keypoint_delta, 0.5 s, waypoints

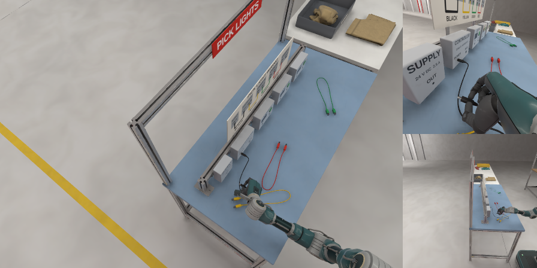R 104 1333 450, -39 86 32, 53 -8 84, 1, tips 18 34 107, 18 56 108, 7 45 63, -10 43 56, -22 42 51. Base. Camera 2252, -8 86 50, 100 9 0

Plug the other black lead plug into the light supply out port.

R463522549484488510481492501t501510495i502490494m500500500r500500500l500500500 B500500500
